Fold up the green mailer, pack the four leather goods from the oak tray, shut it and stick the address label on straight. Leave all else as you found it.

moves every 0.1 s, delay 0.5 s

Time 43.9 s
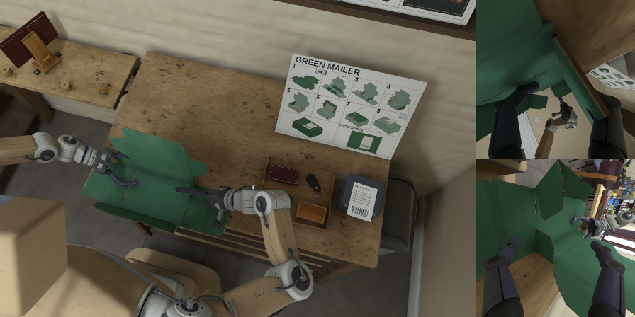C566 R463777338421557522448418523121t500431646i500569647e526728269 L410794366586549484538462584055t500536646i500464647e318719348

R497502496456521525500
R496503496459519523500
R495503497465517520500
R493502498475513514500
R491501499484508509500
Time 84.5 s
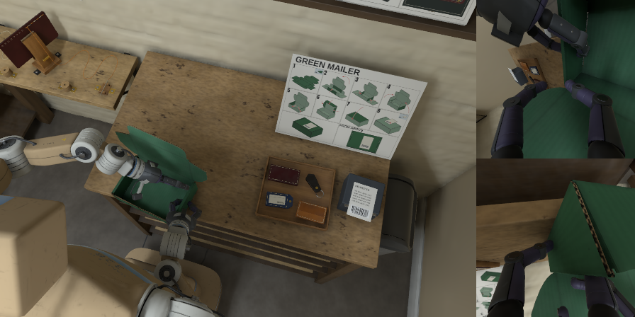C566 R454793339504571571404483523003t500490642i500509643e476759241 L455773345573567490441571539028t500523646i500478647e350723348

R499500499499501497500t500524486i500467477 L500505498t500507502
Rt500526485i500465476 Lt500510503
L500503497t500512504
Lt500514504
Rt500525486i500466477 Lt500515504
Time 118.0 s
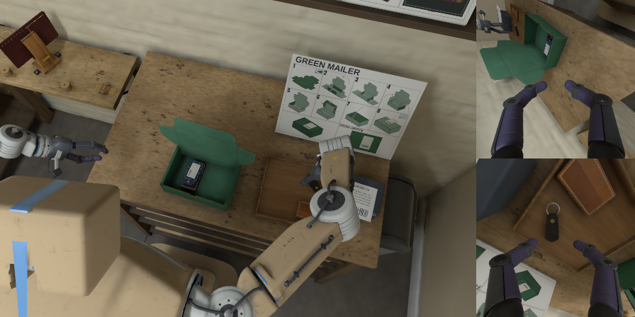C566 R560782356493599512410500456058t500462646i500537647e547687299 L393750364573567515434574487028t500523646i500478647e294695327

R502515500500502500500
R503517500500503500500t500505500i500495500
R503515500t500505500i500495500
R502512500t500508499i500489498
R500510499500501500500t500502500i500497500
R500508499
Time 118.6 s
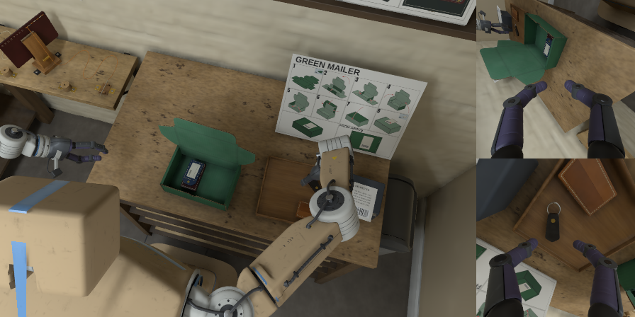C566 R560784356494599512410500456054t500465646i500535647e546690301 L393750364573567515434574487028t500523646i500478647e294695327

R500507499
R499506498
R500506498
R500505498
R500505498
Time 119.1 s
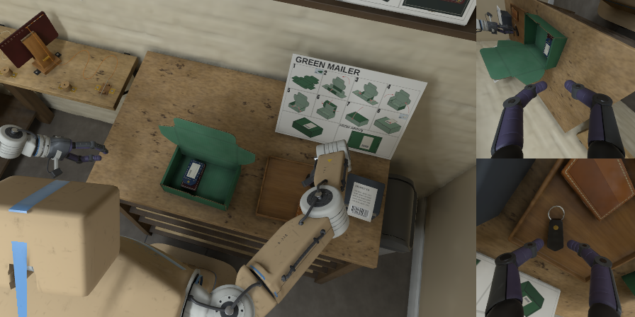C566 R561792357494599512409499459039t500471646i500527646e543696303 L393750364573567515434574487028t500523646i500478647e294695327

R499503498
hold
hold
Rt500505500i500495500
hold
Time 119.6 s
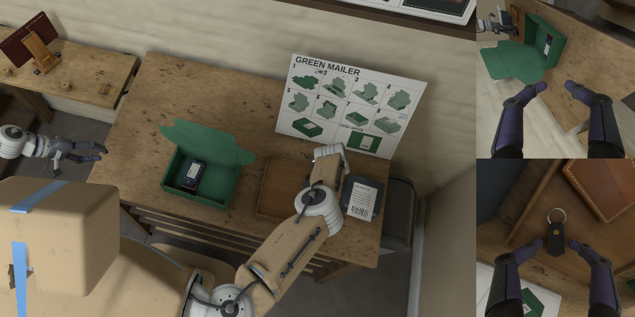C566 R562795357494599512409500459041t500471646i500528647e541699304 L393750364573567515434574487028t500523646i500478647e294695327

Rt500505500
Rt500505500i500495500
Rt500505500i500495500
Rt500506500
Ri500495500
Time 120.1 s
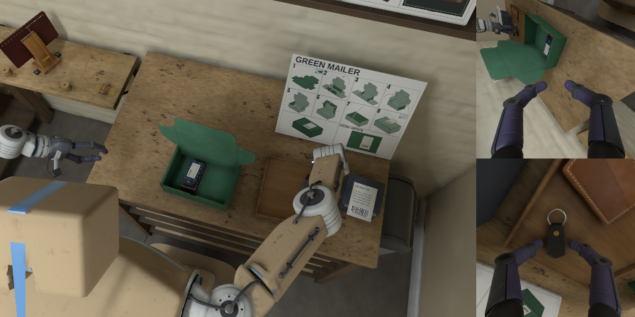C566 R562795357495599512409500459037t500472646i500526646e541699304 L393750364573567514434574487028t500523646i500478647e294695327

Rt500506499i500495500
Rt500503499i500498499
Rt500506498i500494498
Ri500493498
hold
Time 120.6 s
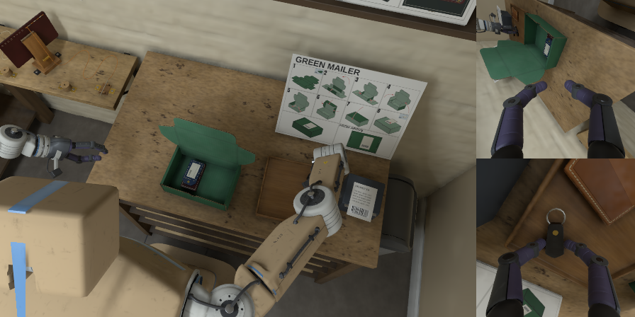C566 R562795357495599513409500459027t500477647i500520647e541699304 L393750364573567515434574487028t500523646i500478647e294695327

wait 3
R498500497
R498498497
R499496497
R499492497t500505499i500495499
R499486498t500503499i500496499
R499481498
R499475498
R499472498
R500480498
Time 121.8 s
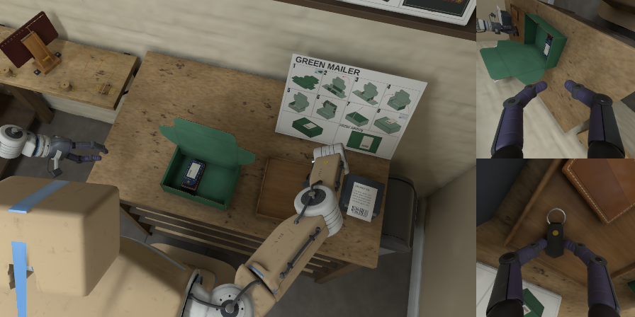C566 R562795357494599512409500459026t500477646i500520646e542698304 L393750364573567514434574487028t500523646i500478647e294695327

hold
hold
hold
hold
hold
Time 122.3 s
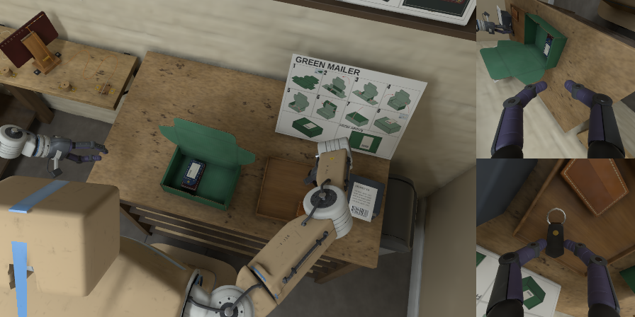C566 R561783357494599513409500459026t500477646i500521647e545690301 L393750364573567515434574487028t500523646i500478647e294695327

R498499497
hold
hold
hold
R474494492500506500500
R449489487500512500500
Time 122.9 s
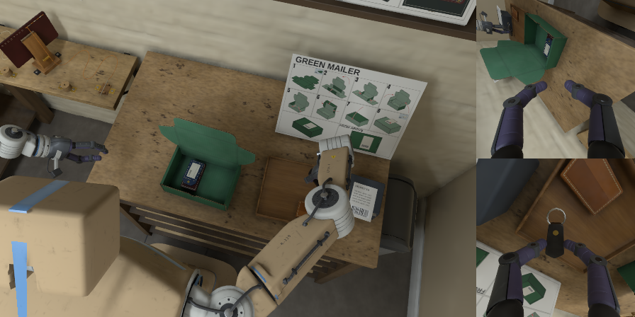C566 R561783357494599512409500459026t500477646i500520647e545690301 L393750364573567515434574487028t500523646i500478647e294695327

R439484485501514500500
R438485484500514500500
R438486484500514500500
R439487485499514501500t500504499i500493497
R438488485499514501500t500505499
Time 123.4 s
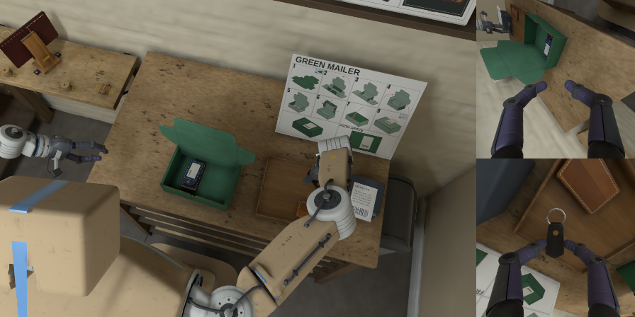C566 R554783355495599512406500465026t500477646i500520647e550687296 L394750364573567514434574487028t500523646i500478647e294695327

R437489487499515501500i500492497e478496526
R438492495500515501500i500493498e467494533 Le500501501
R440496505500515500500e458492538
R441500514499516500500e448498539 Le501503501
R442503520499517501500e443500535
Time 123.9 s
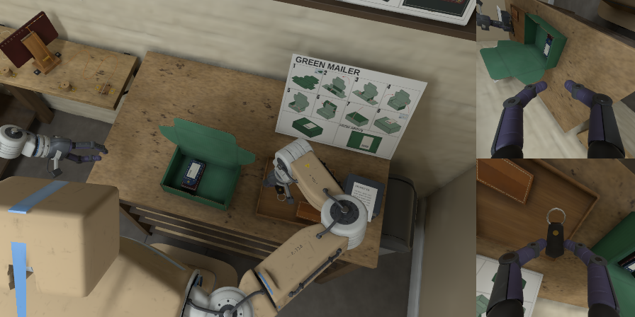C566 R523776348499599514401500489026t500477646i500520646e549686298 L393750364573567514434574487028t500523646i500478647e294695327

R448508520500515501500e445503528
R459511517501512500500e452506519
R475523510501508500500e467517511
R488533505
R498537500501501501500
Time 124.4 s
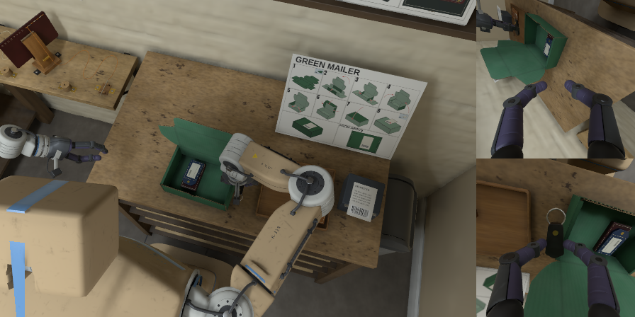C566 R491774351503599513402501517026t500477646i500520646e526684316 L393750364573567515434574487028t500523646i500478647e294696327

R501534499
R502526498
R501516498
R501507498i500494498
Rt500504499i500495499
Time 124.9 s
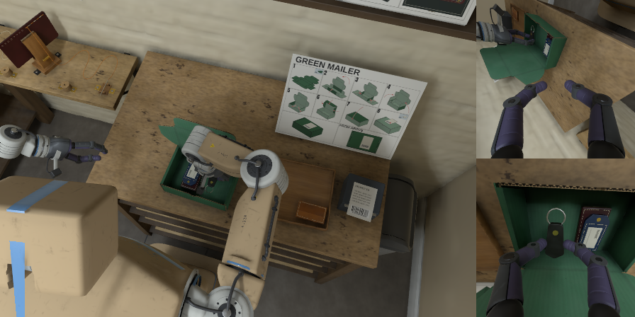C566 R476786358505599512405501532026t500477646i500520646e511693322 L393750364573567515434574487028t500523646i500478647e295696327

Rt500503499
hold
Ri500496499
Rt500501500i500499500
Rt500499500i500501500
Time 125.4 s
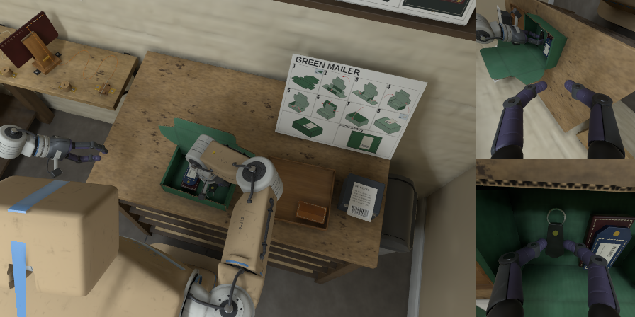C566 R476796358505599513405500533026t500477646i500520646e509698321 L393750364573567515434574487028t500523646i500478647e294696327

Rt500497500i500503500
Rt500495500i500505500
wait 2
Rt500497500i500503500
Ri500503500
Rt500497501
R501497499
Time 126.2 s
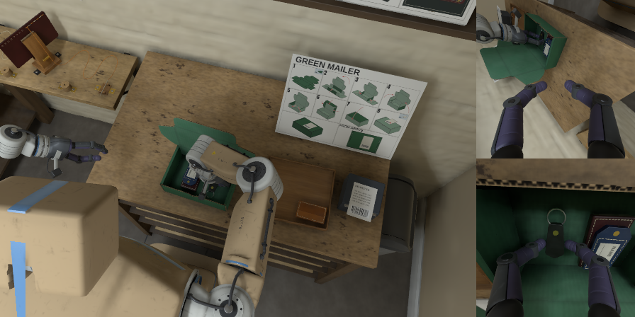C566 R476796358504599513405500533034t500473646i500524646e510698321 L393750364573567515434574487028t500523646i500478647e294696327

R501491499i500502501
R500482499t500501500i500501500
R500470498
R501461498500499500500
R508462496500496500500
R517468492500491500500i500500501
R532480485499482500500
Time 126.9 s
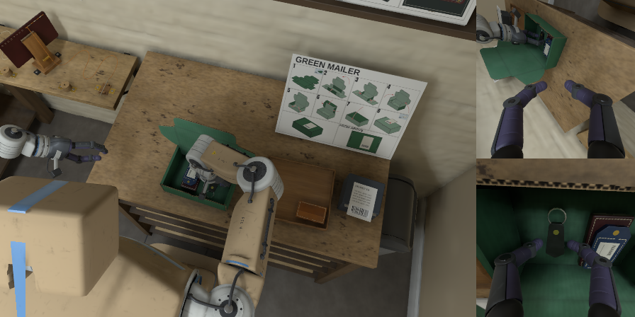C566 R476793358504599513405500533040t500470647i500527646e510696321 L393750364573567514434574487028t500523646i500478647e294696327

R544491480499474500500
R550496477500470500500
R551498477500469500500
R552499479499470500500e543492466
R552501482499470500500e535493467
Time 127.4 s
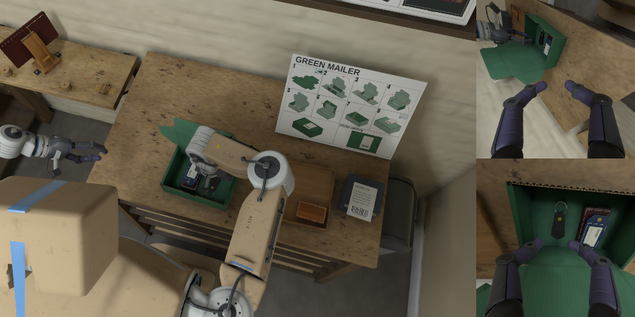C566 R480777356503599514403500523039t500472646i500528646e521685318 L393750364573567514434574487028t500523646i500478647e294696327

R554503484500469500500
R554504487500469500500
R556505488500469500500
R555505489500469499500
R555506489500468499500
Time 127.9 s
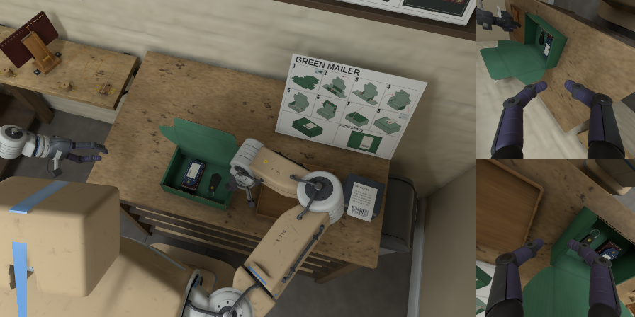C566 R506776345496599513404500471039t500472646i500527647e546681301 L393750364573567514434574487028t500523646i500478647e294695326

R554505489500469499500
R555505489500468500500e506507493
R551504490501471500500e502510497
R532503492501482499500
R513500496500492499500
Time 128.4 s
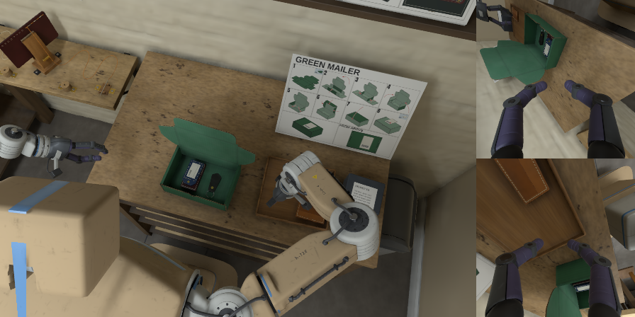C566 R537779338489599508438500421039t500472646i500527647e556682287 L393750364573567515434574487028t500523646i500478647e294696327

R500499498500498499500
hold
hold
hold
hold
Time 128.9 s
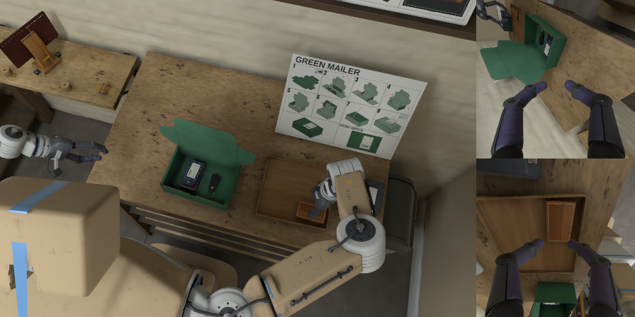C566 R557782334486599504473500404039t500472646i500527647e557684284 L394750364573567515434574487028t500523646i500478647e294695327

R499499500
hold
hold
R500499499
hold
hold
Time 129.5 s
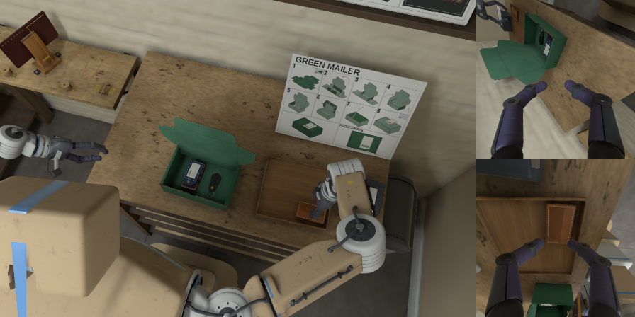C566 R557782334487599504473500404039t500472646i500527647e557684284 L393750364573567515434574487028t500523646i500478647e294695327

R500504498502500499500t500489500i500511500
R501508498504501499500t500485500i500515500
R502511498506502499500
R501510497506501499500
R501509497505501498500
R501508498505501498500
R501506499
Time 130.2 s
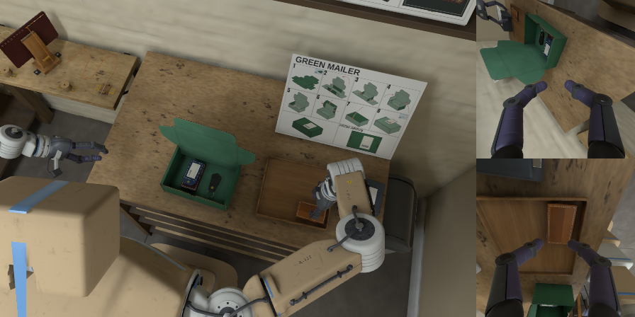C566 R557783334487599505473502404050t500466646i500532647e558685283 L393750364573567515434574487028t500523646i500478647e294695327

R500505499
R500504499501500500500
R500503499
R500502499
R499502499
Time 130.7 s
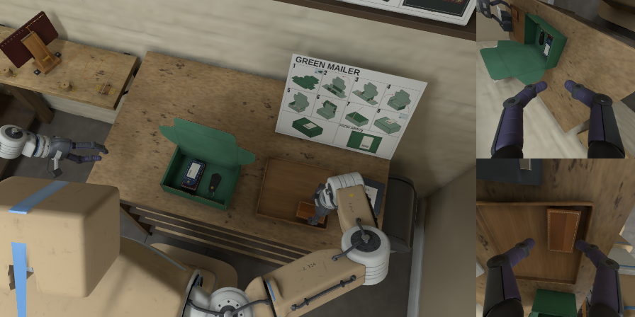C566 R558789334490598515471511405068t500457646i500542647e560688278 L393750364573567515434574487028t500523646i500478647e294695327

R499502499
R499503499
R499503499
R500502499
R501500503
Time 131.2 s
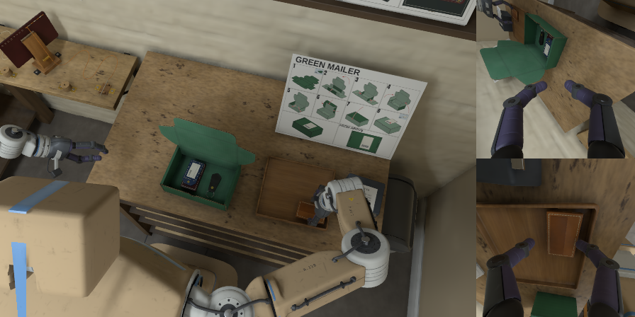C566 R558791334490598515471512405068t500457646i500542647e560689278 L393750364573567515434574487028t500523646i500478647e294695327

R502500507
R503500510
R503500510
hold
R500499501
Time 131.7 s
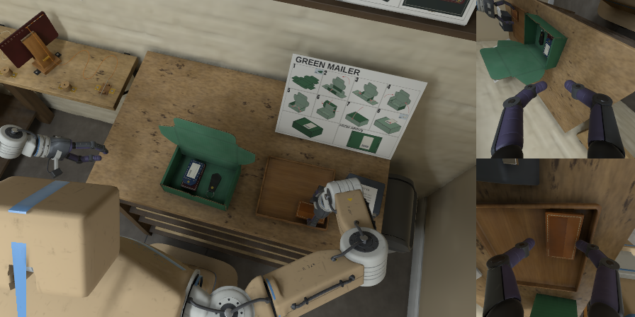C566 R558793334490598515471512405069t500457646i500542647e560690279 L393750364573567515434574487028t500523646i500478647e294695327

R500494499
R500489498499500500500i500499500
R499488494494500502500
R497490491489500503500
R497494493491500502500
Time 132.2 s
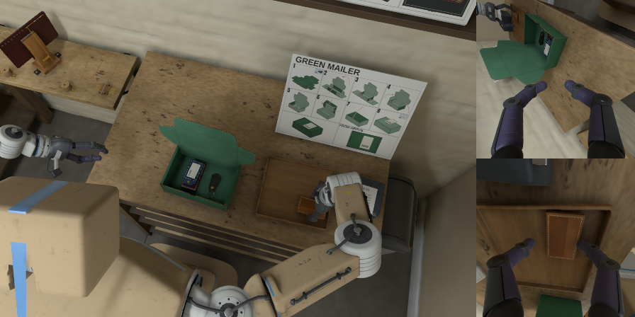C566 R559793338490598515471511405069t500457646i500543647e558691283 L393750364573567515434574487028t500523646i500478647e294695327

hold
hold
hold
hold
R499502500499501496500
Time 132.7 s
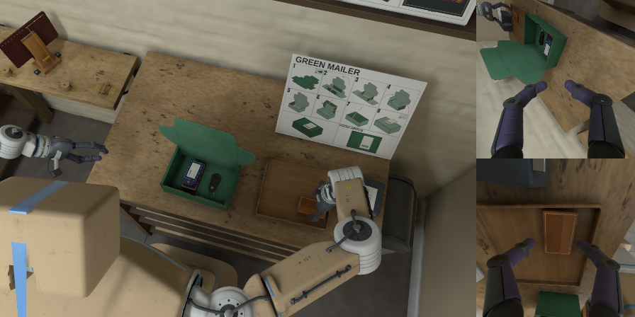C566 R558789335487599505471501404069t500457646i500542647e556689287 L393750364573567515434574487028t500523646i500478647e294695327

R499506500498501492500
R498509499498500494500
R499511499499500497500
R500512498
R500512498
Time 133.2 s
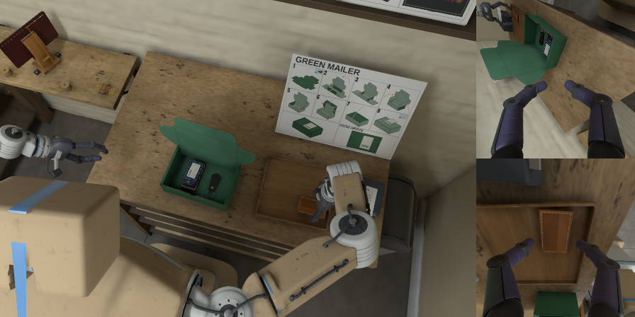C566 R558789335489599504471500404069t500457646i500542647e556689287 L393750364573567515434574487028t500523646i500478647e294695327

hold
R500502499
hold
hold
Rt500505500i500495501
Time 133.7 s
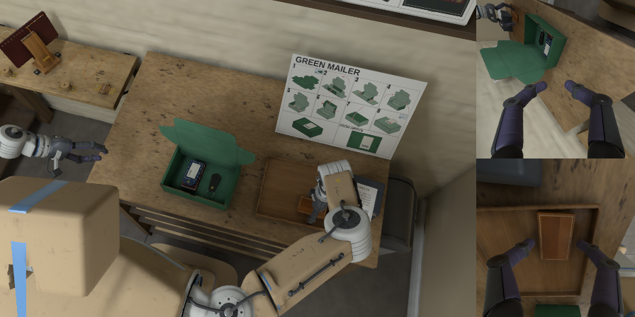C566 R558795335495600501470500405069t500457646i500542647e554692290 L393750364573567515434574487028t500523646i500478647e294695327

hold
hold
Rt500505500i500495500
Rt500505500
Rt500505500i500499500
Rt500505500
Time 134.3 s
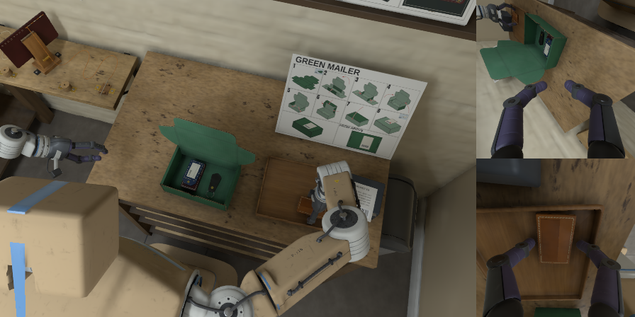C566 R558795335495600501470500405067t500459646i500543646e553692291 L393750364573567515434574487028t500523646i500478647e295696327

R500502498500500500500t500505500
Rt500505500
Rt500505500
Rt500505500i500499501
Rt500505500
R499502497t500506499
hold
Rt500505500
Rt500501500
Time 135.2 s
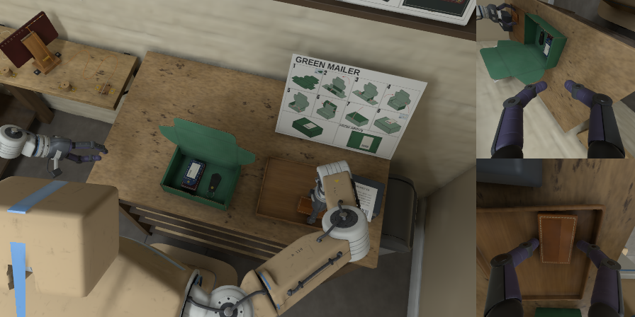C566 R558795336495600502470500405062t500464646i500543646e553692291 L393750364573567515434574487028t500523646i500478647e294695327

Rt500503500i500494500
Rt500504499i500491499
hold
Rt500505499
Ri500492500
hold
R500501498
R500499498
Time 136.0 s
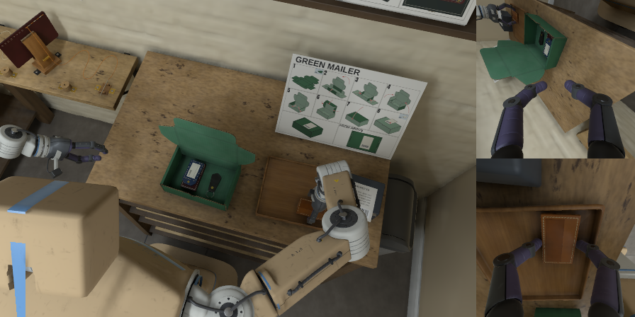C566 R558795335495600501470500405055t500469646i500541646e553692291 L393750364573567515434574487028t500523646i500478647e294695327

R500497498
R500495499
R500489499
R500483499
R499478498
R499473499
R499476499
hold
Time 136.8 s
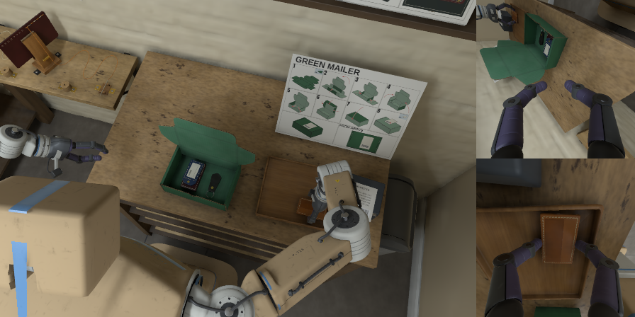C566 R558793335495600501470500405054t500469646i500540647e554691290 L394750364573567515434574487028t500523646i500478647e294695327

R500496499
hold
hold
hold
R476493502501510500500
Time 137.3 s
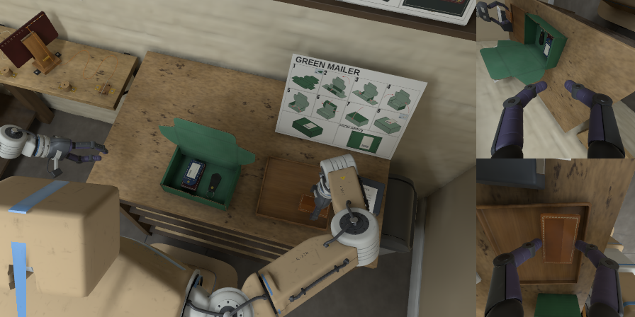C566 R558783335495600502470500405054t500469646i500540647e556685287 L393750364573567515434574487028t500523646i500478647e294695327

R452489506501521500500
R440486508501526501500
R438486508501526501500
R440486508501526501500
R441487508501526501500
R442488509501526502500
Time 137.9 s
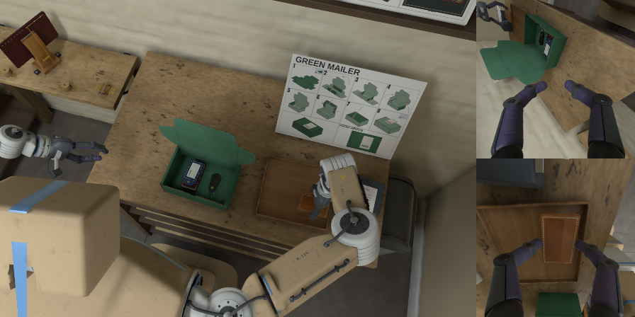C566 R549782337495600503457501409054t500469646i500540647e556685287 L394750364573567515434574487028t500523646i500478647e294695327

R441489510502526502500
R442491512502527501500e468499534
R441494514501527501500e459494537
R442498518501527502500e454495536
R444501520501527502500e448497533 Le500500501
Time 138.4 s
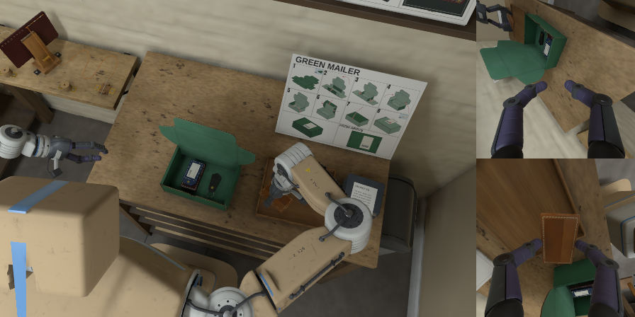C566 R518775342497600508421502439054t500469646i500540647e549685297 L393750364573567515434574487028t500523646i500478647e294695327

R444502521502527501500e444498530
R445502521502527501500
R444502521502527501500
R446504520502526501500e435506514
R458510516502520501500e445505507
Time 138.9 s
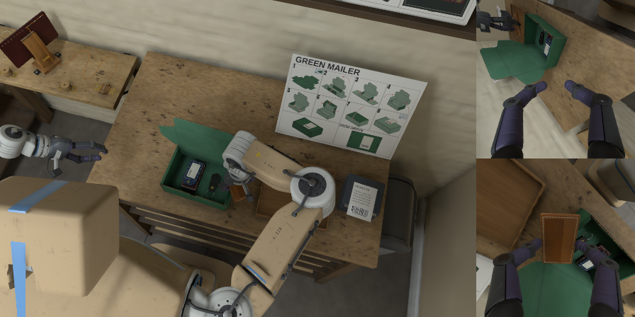C566 R488774352499599511402501482054t500469646i500540647e528684315 L393750364573567515434574487028t500523646i500478647e294695327

R472517510502514501500
R487525504
R497528501
R502523499501500500500
R502516499
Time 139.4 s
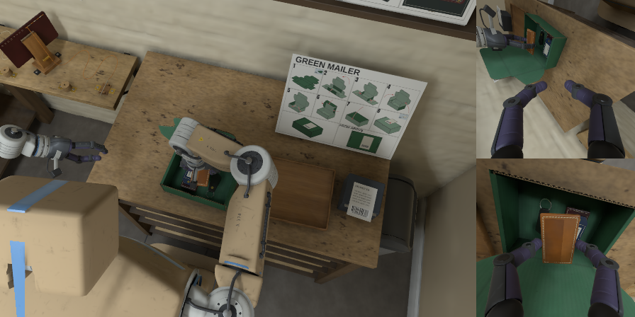C566 R461777363504599512403501526054t500469646i500540647e497686324 L393750364573567515434574487028t500523646i500478647e295695327

R501507498
hold
R501499498
hold
Ri500495499 Lt500506500i500494500
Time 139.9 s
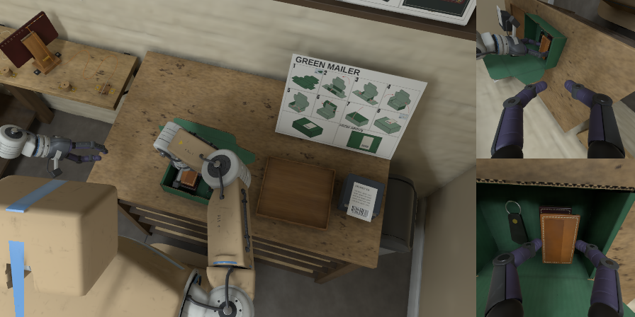C566 R458788365504599513405500532054t500469646i500540647e490695324 L393750364573567515434574487028t500523646i500478647e295695327

Rt500501500i500498500 Lt500513500i500487500
Rt500499500i500501500 Li500488500
Rt500497500i500503500
Rt500495500i500505500
Rt500493500i500504500
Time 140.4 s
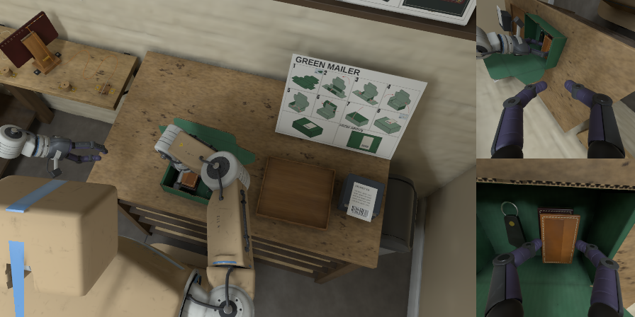C566 R457790365504599513405500532054t500469646i500540647e490695324 L393750364573567515434574487028t500523646i500478647e295695327

Rt500492500i500499500
Ri500497500
hold
Ri500498500
R501496498
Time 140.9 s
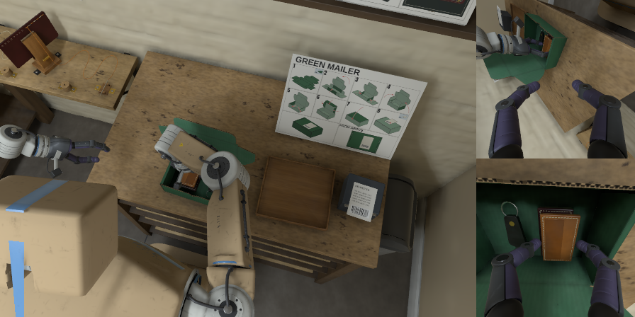C566 R457790365504599513405500532062t500465646i500544647e490695324 L393750364573567515434574487053t500536646i500466647e295695327

R501489498
R501479498 L502499501502501501500
R505468496503499502500 L509503516509507503500
R512463493506497504500 L516508533517514505500
R522467489512494508500 L520510540520517506500
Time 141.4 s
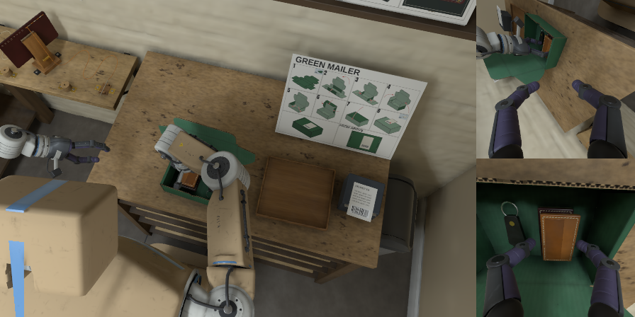C566 R458789365504599513405500532067t500458646i500542647e490695324 L393750364573567514434574487054t500536646i500465647e295695327

R530475484516491511500 L519509537520515506500
R536478478520488514500 L518509536520515506500
R540478474523486516500 L518510539522516507500
R542477472525486518500 L520510543524518507500
R543477473525486518500 L520511544524518507500
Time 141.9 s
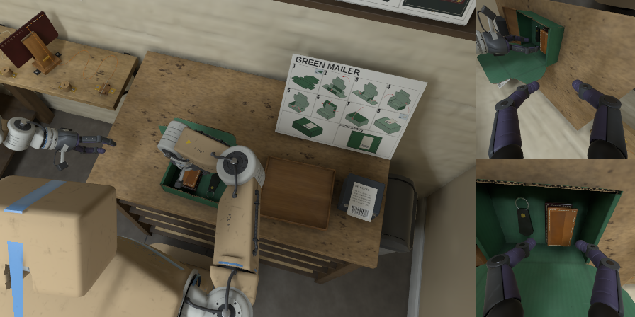C566 R462775363498597522404492528066t500458646i500542647e506686323 L398754375572568516430571512054t500536646i500465647e302702335

R535481481520490513500 L515508534518513506500
R519489491512495507500 L507504517510506503500
L500500504
R499499500
hold
